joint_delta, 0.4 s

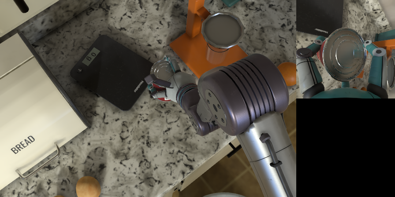R joints 11 59 118 -48 74, 542 -97 123, 76 -15 -63, -2 -98 22, 73, tips 0 -54 123, 31 18 122, -34 20 123. Torso joints 824. Camera 260 127 918, 30 -17 -94, -60 -80 -5

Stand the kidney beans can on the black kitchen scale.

R436557267678495485t499528498i491486497m522475490
